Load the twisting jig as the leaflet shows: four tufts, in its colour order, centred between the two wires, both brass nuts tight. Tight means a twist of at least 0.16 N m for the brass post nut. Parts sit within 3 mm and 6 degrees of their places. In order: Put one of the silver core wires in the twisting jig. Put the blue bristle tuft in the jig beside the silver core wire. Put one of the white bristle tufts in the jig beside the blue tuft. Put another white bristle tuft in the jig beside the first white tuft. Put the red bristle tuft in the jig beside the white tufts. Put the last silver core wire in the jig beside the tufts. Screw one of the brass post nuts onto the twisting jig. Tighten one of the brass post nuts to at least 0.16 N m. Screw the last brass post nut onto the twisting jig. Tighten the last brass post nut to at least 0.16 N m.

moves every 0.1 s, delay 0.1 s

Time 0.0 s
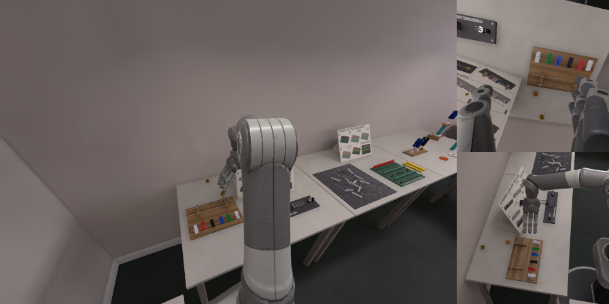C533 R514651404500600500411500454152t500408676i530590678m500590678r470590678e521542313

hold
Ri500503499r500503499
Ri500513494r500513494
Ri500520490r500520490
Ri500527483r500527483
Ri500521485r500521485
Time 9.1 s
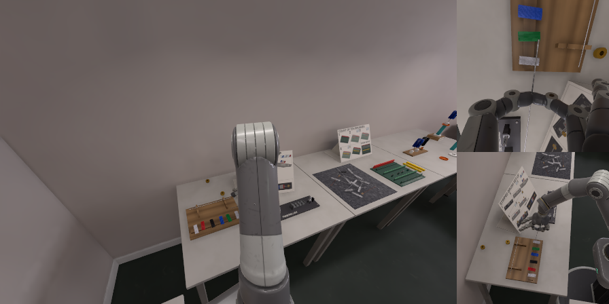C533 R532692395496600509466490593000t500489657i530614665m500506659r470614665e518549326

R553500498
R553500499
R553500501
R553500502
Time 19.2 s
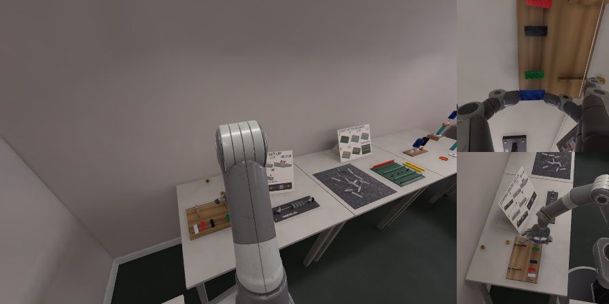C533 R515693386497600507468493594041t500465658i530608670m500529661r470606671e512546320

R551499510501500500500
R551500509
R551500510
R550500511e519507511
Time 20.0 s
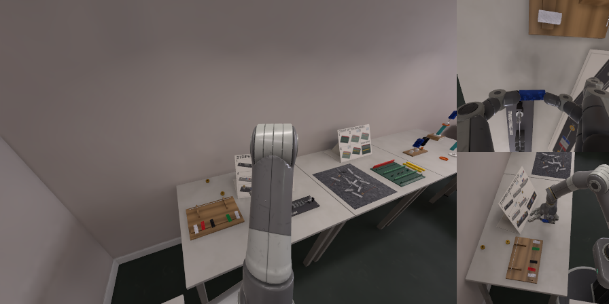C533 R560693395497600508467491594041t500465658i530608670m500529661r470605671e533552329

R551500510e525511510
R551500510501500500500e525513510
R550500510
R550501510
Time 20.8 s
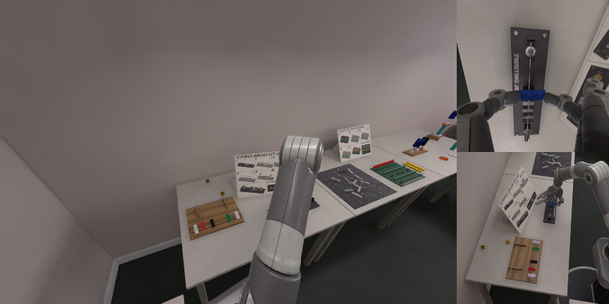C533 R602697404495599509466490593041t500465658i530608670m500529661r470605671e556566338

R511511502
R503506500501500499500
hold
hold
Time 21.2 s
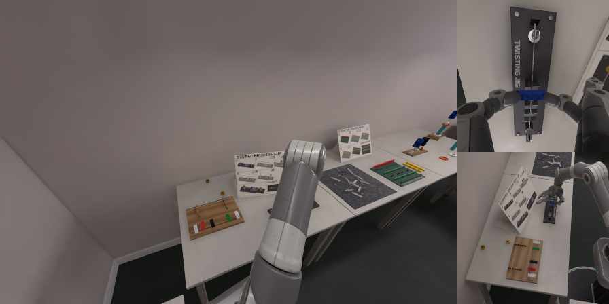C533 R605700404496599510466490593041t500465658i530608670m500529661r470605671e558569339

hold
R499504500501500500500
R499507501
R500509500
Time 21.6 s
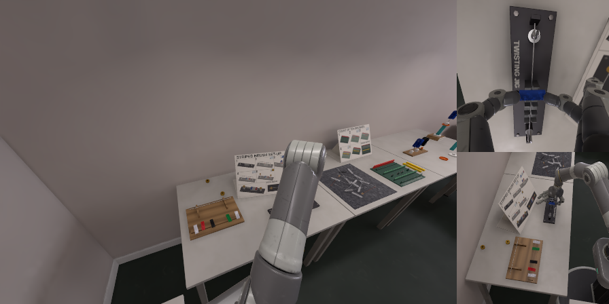C533 R605701405496599510466489593041t500465658i530608670m500529661r470605671e559569340

R500508500500500501500
R499508500
R500506500
R500504500
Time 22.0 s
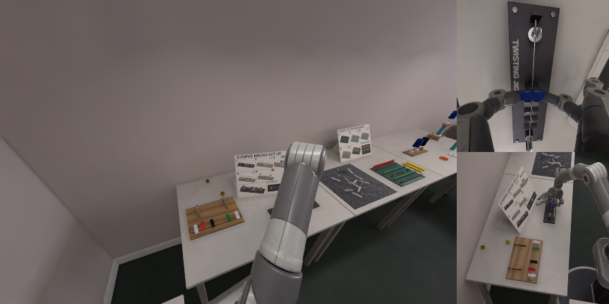C533 R605705405495599510466489593041t500465658i530608670m500529661r470605671e560571340

hold
hold
Rt500502499i500505497m500496498
Rt500501500i500502499m500499500
Rt500499500i500499500m500501500
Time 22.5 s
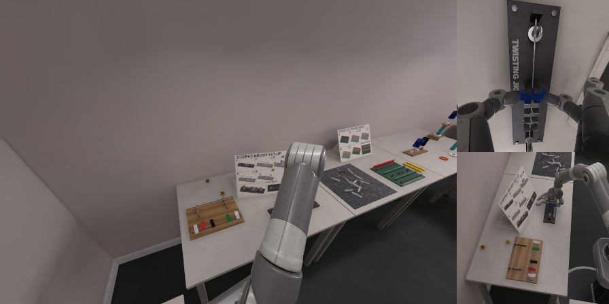C533 R605705405495599510466488593041t500465658i530610669m500530661r470605671e560571341

Rt500497500i500498501m500502500
Rt500496501i500498501m500504500
Rt500496502i500498502m500505501r500501499
Rt500498501i500508495r500510494
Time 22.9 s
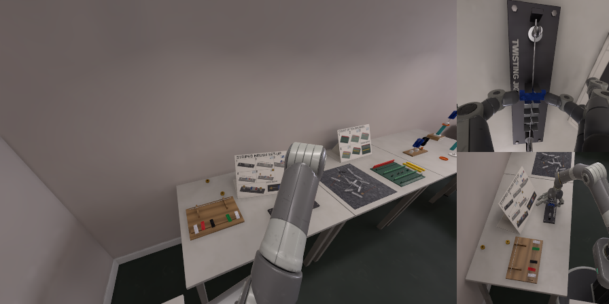C533 R605705405495599510466489593047t500463659i530608670m500532661r470605671e560571341

Ri500513490r500514491
R500498500t500501500i500513490r500514490
R499487500r500509492
R495475498i500509493r500506495
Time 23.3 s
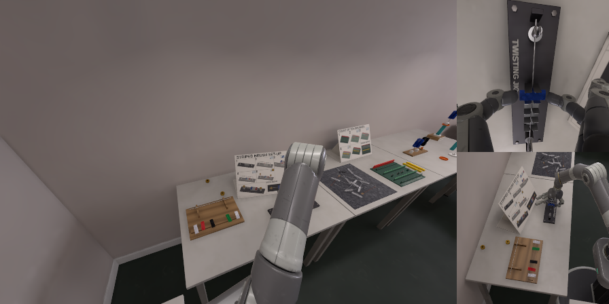C533 R605704405495599510466489593050t500462660i530618663m500535662r470620662e560570340

R479472494
R462476491r500502498
R452485489i500502498
R448493488r500501499
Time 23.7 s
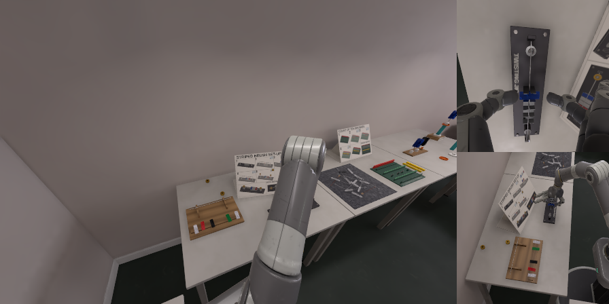C533 R594693402495599511466488593050t500462660i530623659m500535662r470623658e550559333

R448498487499500500500i500502498
R447500487i500503497r500505496
R447500487499500500500r500503497
R448500487r500501499
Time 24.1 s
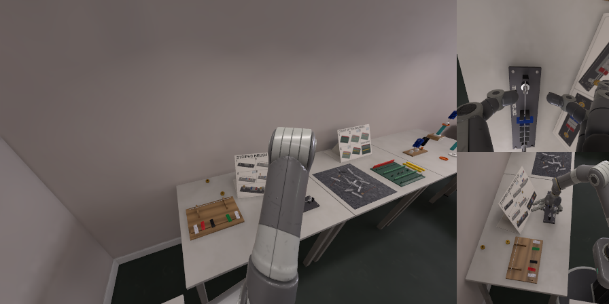C533 R573693397496599511466488593050t500462660i530622659m500535662r470624658e541553329

R448500488498499500500
R447500488i500504496
R447500487
R448500486e472493489
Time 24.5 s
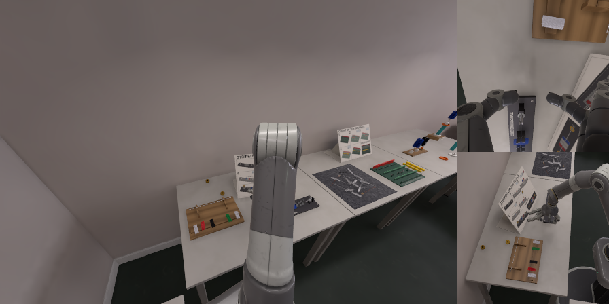C533 R550693391496600509465490593050t500462660i530622659m500535662r470625657e530548325

R448500487e472494489
R447500488499500500500e476495489
R448499488e477495489
R448500487e477496490
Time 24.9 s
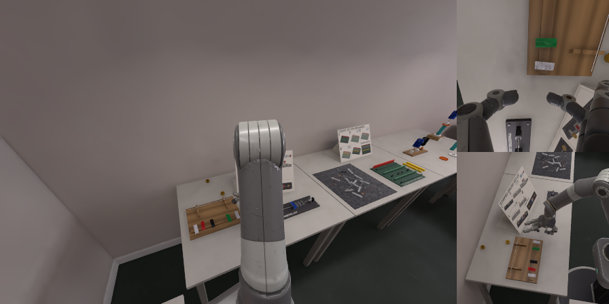C533 R524692384497600509466491594050t500462660i530622659m500535662r470625657e515545318

R448500487
R447500487499500500500
R447500487
R447500487
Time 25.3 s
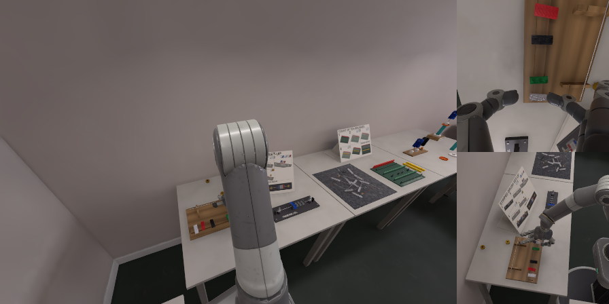C533 R500693378497600508466492594050t500462660i530622659m500535662r470625657e505544314

R448500487499499500500
R448500488
R448502488
R449504487
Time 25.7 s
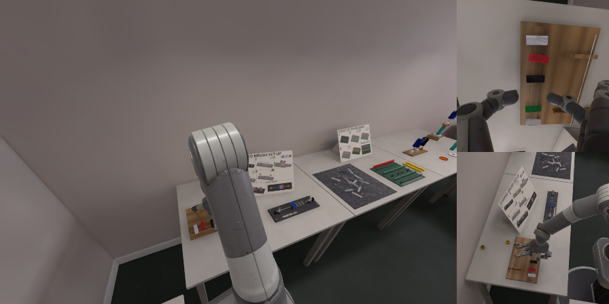C533 R477693373498600507465492594050t500462660i530622659m500535662r470625657e494545310

R455509489
R464513491499500500500
R479513495
R492510498
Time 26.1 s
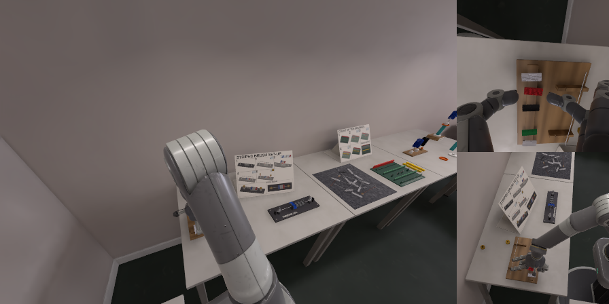C533 R459697368498600506465494594050t500462660i530622659m500535662r470625657e485550310

hold
R501501500
hold
hold
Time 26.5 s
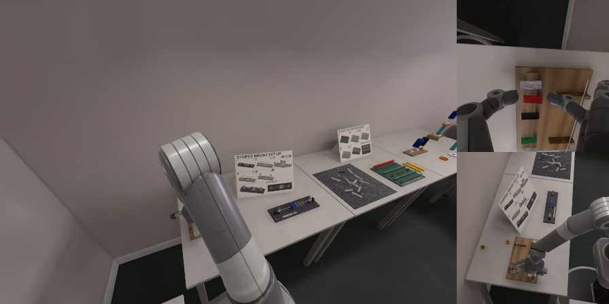C533 R458699368498600506465493594050t500462660i530622659m500535662r470625657e484550311

R500506500501498500500
R499512499501497500500
R499516499500497500500
R499517500500497501500
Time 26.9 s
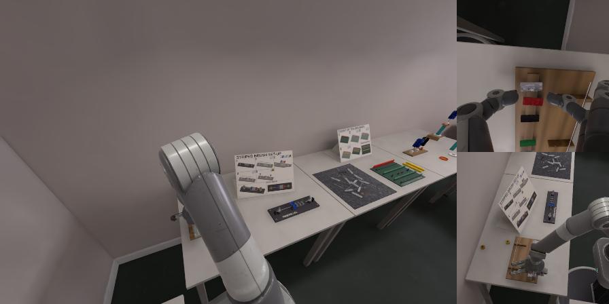C533 R458703367498600507463493592050t500462660i530622659m500535662r470625657e483552313

R499516500
R500512500
R500506500
hold
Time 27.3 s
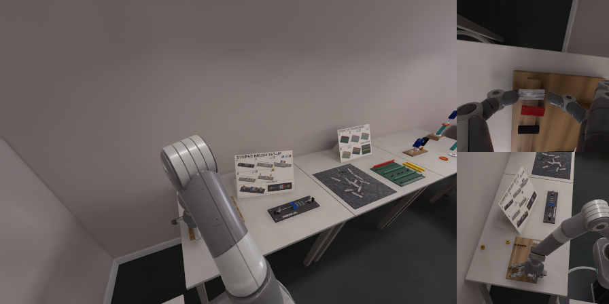C533 R458709367497600507461493592050t500462660i530622659m500535662r470625657e482555317

hold
Rt500504498i500502498m500496498
Rt500505498
Rm500496499
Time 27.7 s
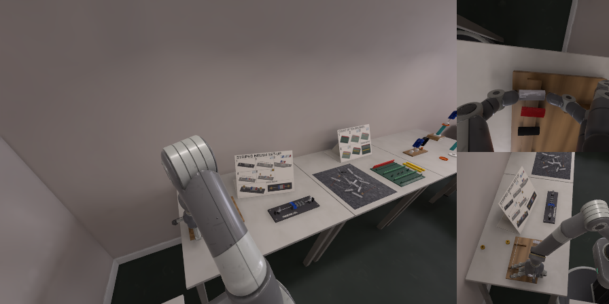C533 R458709367497600507461492592044t500465658i530621660m500533660r470625657e482555317

Ri500503497m500495500
Rt500503500m500495500
Rt500503500m500499499
Rt500505499i500501499m500497498r500496503
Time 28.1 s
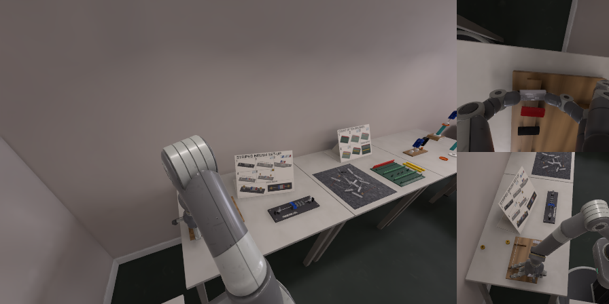C533 R458709367497600507461492592041t500467658i530620661m500531661r470625657e482555317

Ri500498502m500496498r500493506
Ri500496503r500493506
Rt500503499i500497503r500492506
Ri500497502r500492506
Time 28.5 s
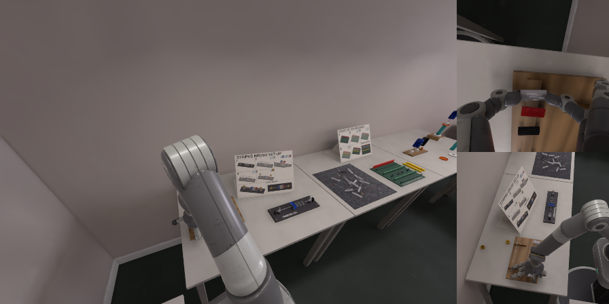C533 R458709367497600507461492592041t500468658i530617664m500532660r470618663e482555317

Ri500497502
Rr500492505
R501500499
R501492499
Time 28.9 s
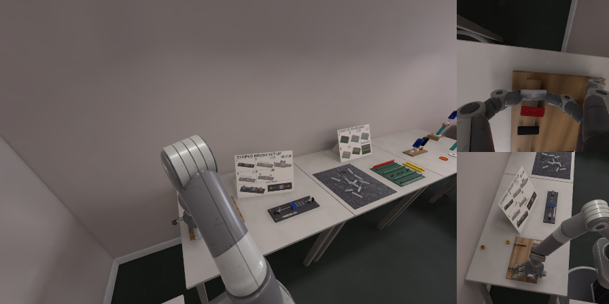C533 R458708368497600508460492591040t500468658i530609669m500532660r470614665e482555316

R503483500r500492505
R511473503
R522468506
R536474509
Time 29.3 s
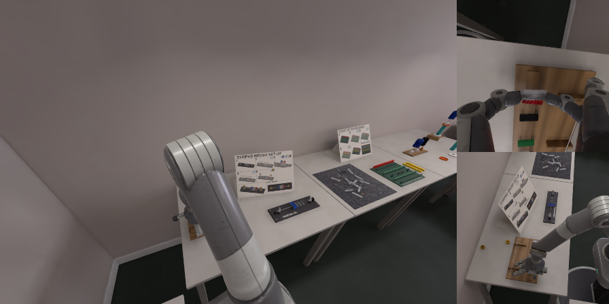C533 R463698369496600507461492592040t500468658i530609670m500532660r470607670e489548311

R547483511
R551492513499501499500
R552497513
R553500513500501500500
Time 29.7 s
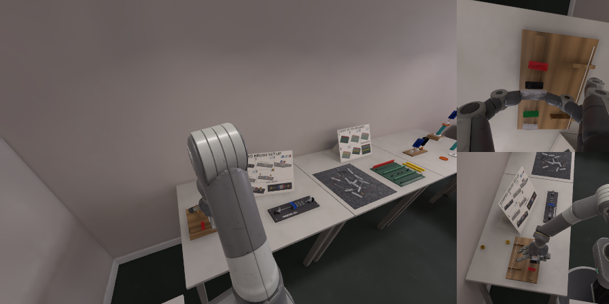C533 R484693374497600507461493592040t500468658i530609670m500532660r470606670e500545312

R553500513
R553500513
R552500513500501499500
R552500513
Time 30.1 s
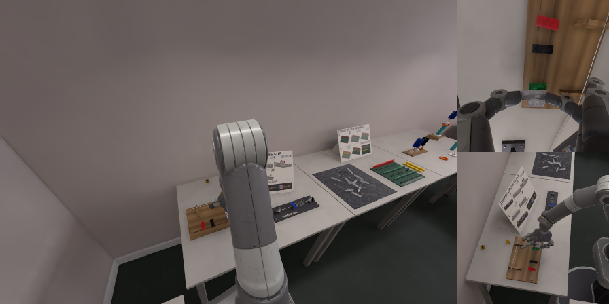C533 R508693380497600507462492592040t500468658i530609670m500532660r470606670e511544317

R553500513e518504510
R553500513
R552500513500501499500
R553500513
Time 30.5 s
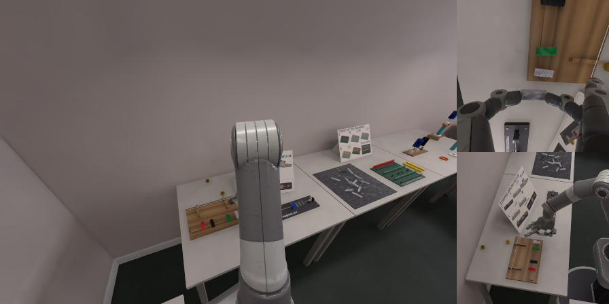C533 R531693386497600507463493593040t500468658i530609670m500532660r470606670e520546321

R553500513
R553500513501501500500
R552500513
R552500512
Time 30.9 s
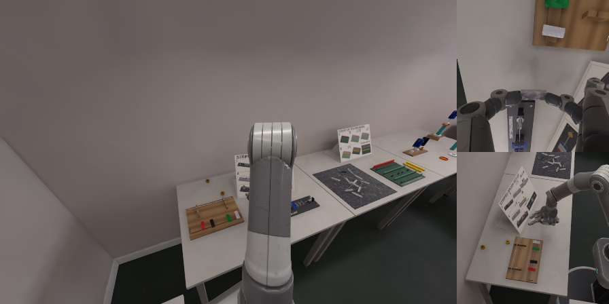C533 R555693392497600507464492593040t500468658i530609670m500532660r470606670e531550327

R552500513
R552500513500501499500
R553500512
R553500513500501500500
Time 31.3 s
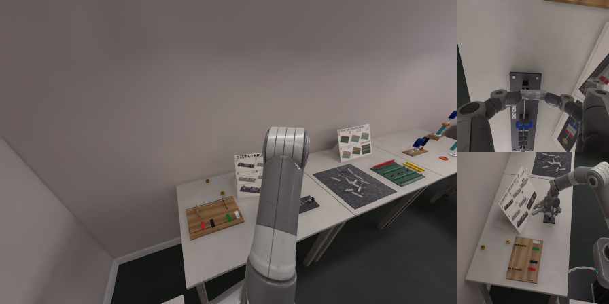C533 R578693398497600507464493593040t500468658i530609670m500532660r470606670e542556332

R553500513
R552502513
R550504512
R544510510501501499500
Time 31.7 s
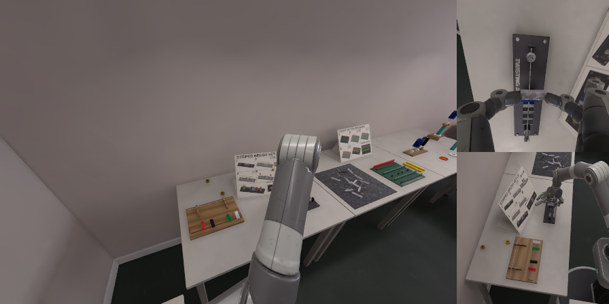C533 R601694403497600506465493593040t500468658i530609670m500532660r470606670e554565338

R535514508
R519513505
R506509502
R500504501
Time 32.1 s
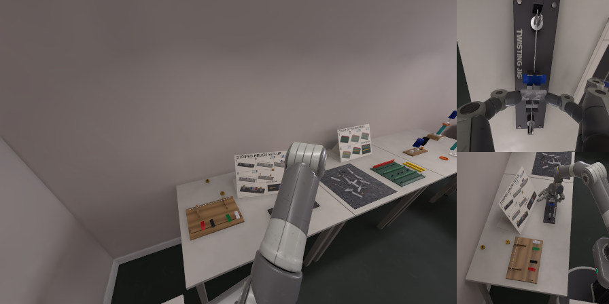C533 R611699406497600507466493594040t500468658i530609670m500532660r470606670e560572341

hold
hold
hold
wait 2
R500503500499500501500
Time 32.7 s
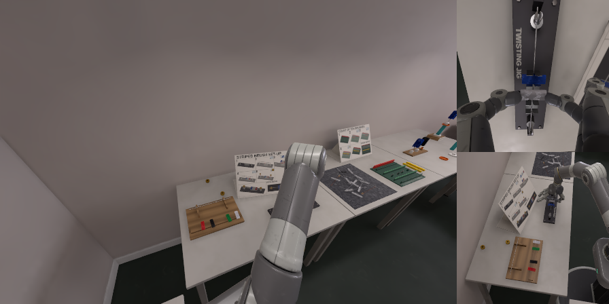C533 R611699406498600507466492594040t500468658i530609670m500532660r470606670e560572341

R499507500498500501500
R499509500
R500508500e498505506
R500507500e498505505
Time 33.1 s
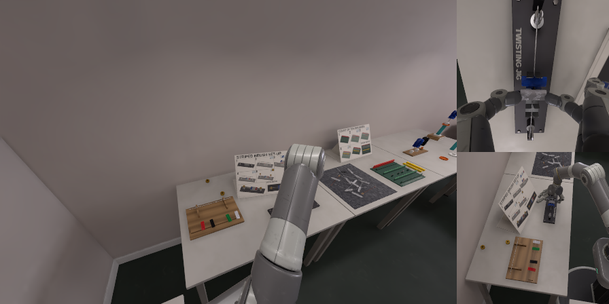C533 R611703406497600505466494594040t500468658i530609670m500532660r470606670e561574343

R500507500e500504503
R500504500e501502501
Re501500500
hold
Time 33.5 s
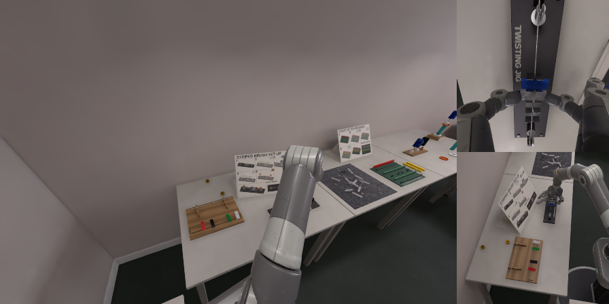C533 R611705406497600505466494594040t500468658i530609670m500532660r470606670e561576344

hold
Rt500501500i500503498m500497499
Rt500500501i500501500m500499500
Rt500498500m500502500
Rt500497500m500503500
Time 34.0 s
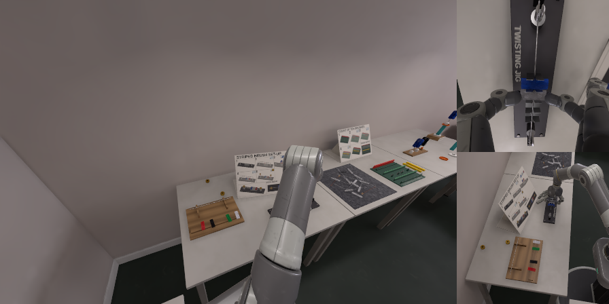C533 R611705406497600505466494594041t500468658i530609670m500532660r470606670e561575344

Rt500496500i500498501m500505502
Rt500496501i500508495m500503501r500509494
Ri500512491r500513492
Ri500513490r500514490
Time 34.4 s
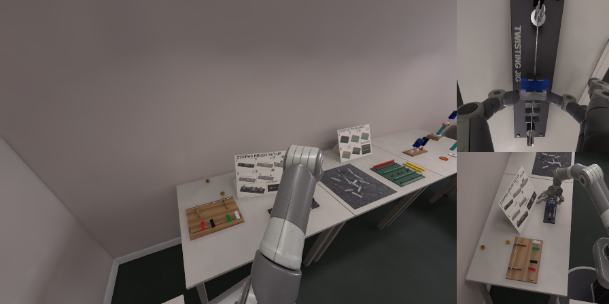C533 R611705406497600505466494594049t500464659i530615665m500536661r470614665e561575344

R499493500i500509493r500509493
R499482500r500505496
R490475498i500503497
R474475495
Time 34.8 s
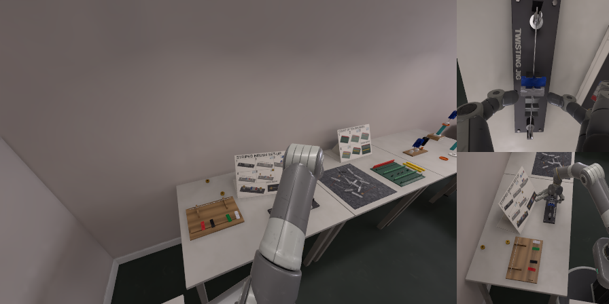C533 R609698406497600506466493594050t500463659i530623658m500536661r470623659e558571341

R460481493
R453489493499501500500r500501499
R451495492499501500500
R450498492500501500500
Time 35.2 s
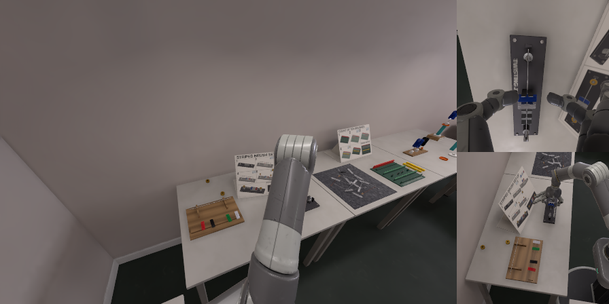C533 R589693402497600506467494594050t500463659i530624657m500536661r470624657e547561336

R450500492
R450500492
R450500492499501500500
R450500492
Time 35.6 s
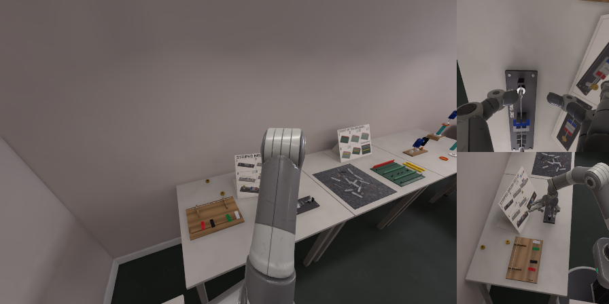C533 R567693399498600506468494595050t500463659i530624657m500536661r470625657e535554332

R450500492500501500500
R450500492
R450500492
R450500492500501500500
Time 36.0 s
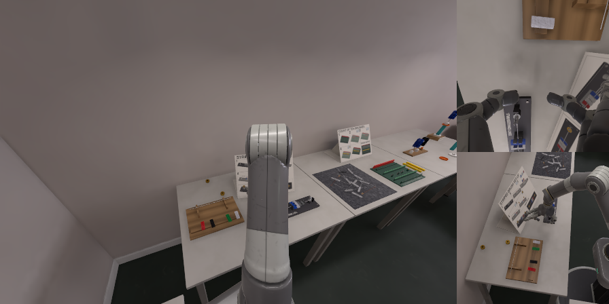C533 R545693395498600506469493595050t500463659i530624657m500536661r470625657e525550328

R450501493
R450503492
R454507493500500501500
R461511494
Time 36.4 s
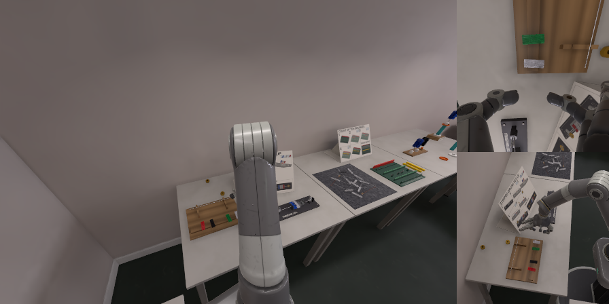C533 R526694392498600507470493595050t500463659i530624657m500536661r470625657e517549325

R473513495500501500500
R487511498
R496507500
R500503500
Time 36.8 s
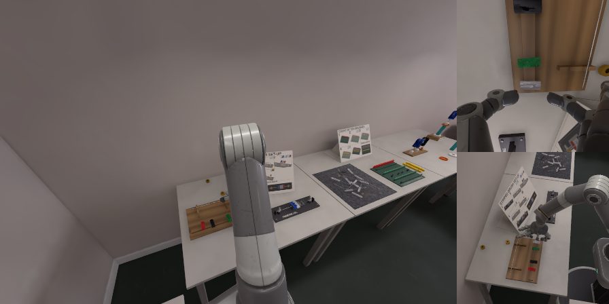C533 R516699390499600507471493596050t500463659i530624657m500536661r470625657e511551327

hold
hold
hold
R500506500
R500512499500499501500
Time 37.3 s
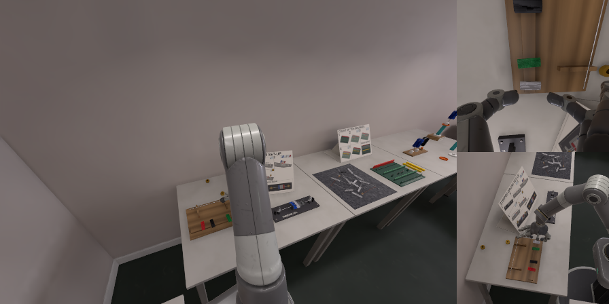C533 R516699390498600507471493595050t500463659i530624657m500536661r470625657e511551328

R500517499
R500518499
R499515500
R500511500
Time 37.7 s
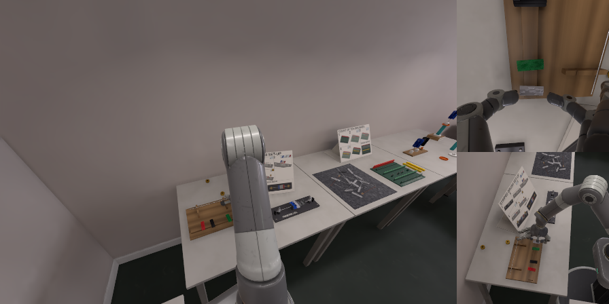C533 R516706390497600507470493595050t500463659i530624657m500536661r470625657e512554331

R501506500
hold
hold
hold
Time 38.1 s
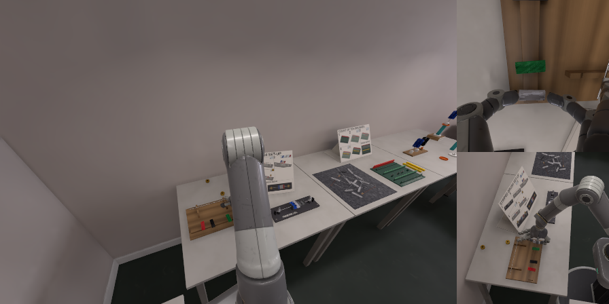C533 R516709390497600507470493595050t500463659i530624657m500536661r470625657e512556334

Rt500505499m500495499
hold
Rt500504499
Rm500494499
Rt500498500i500499501m500497498r500499501
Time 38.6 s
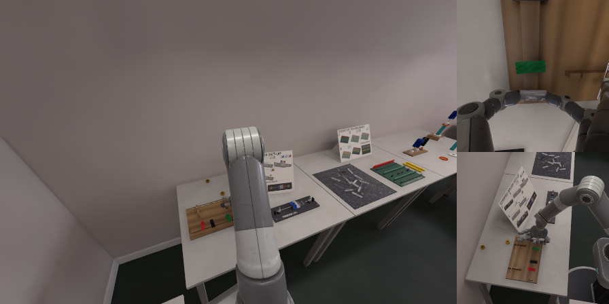C533 R516709390497600507470493595042t500466658i530624657m500532661r470625657e512556334

Rt500499500i500494505m500496498r500494505
Ri500493506r500493506
Rt500504498i500492506m500495499r500492506
Ri500492506r500492506
